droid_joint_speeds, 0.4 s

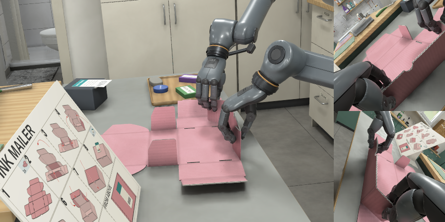R joints 15 70 -59 126 40 -31 5, 417 -148 837, 6 1 -100, 51 86 4, 0, tips 17 39 124, 24 55 125, 6 53 124, -13 49 121. L joints -11 28 -51 123 -17 -67 46, 383 65 834, 0 0 -100, -98 20 0, 6, tips 17 -42 122, 25 -68 124, 6 -62 125, -14 -64 120. Torso joints 727. Base. Camera 586 1177 1321, -2 -94 -35, -100 5 -7

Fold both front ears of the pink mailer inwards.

[0.02, 0.07, 0.03, 0.09, 0.04, -0.03, 0.03, 0.90, 0.001, -0.019, 0.001, 0.003, 0.020, -0.001, 0.000, 0.017, 0.001, -0.003, 0.019, 0.000, 0.09, 0.06, 0.05, 0.11, 0.19, -0.05, -0.16, 0.81, 0.000, 0.025, 0.004, 0.003, -0.018, 0.001, 0.000, -0.018, 0.001, -0.003, -0.018, -0.002, 0.000, 0.000, 0.000, 0.000]
